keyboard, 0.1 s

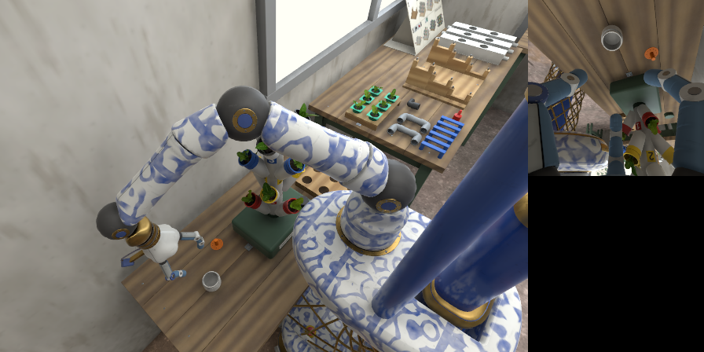R -232 738 349, 28 95 15, 3 -17 99, 75, tips 0 -46 146, 39 23 147, -39 23 147. Base. Camera 980, -2 77 64, 100 3 0

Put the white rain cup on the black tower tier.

> a10 f25 s5 e1
